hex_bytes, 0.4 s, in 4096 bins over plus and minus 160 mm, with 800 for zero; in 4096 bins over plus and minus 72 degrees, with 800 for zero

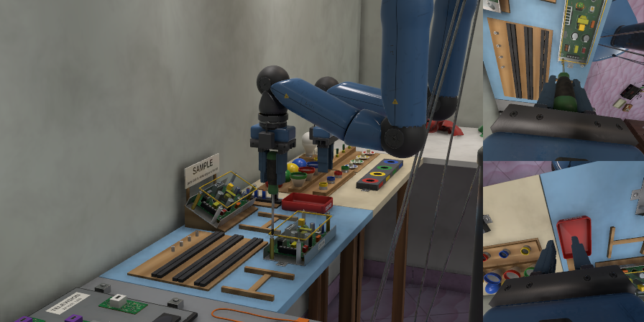R 239 525 2023, 0 100 0, -42 0 -91, 32. L 70 446 1620, 0 100 0, 89 0 -45, 31. Base. Camera 650, 0 24 97, 100 1 0

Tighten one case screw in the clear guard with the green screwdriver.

800800800800800800A7C7F98018278018043FDFFF800800800
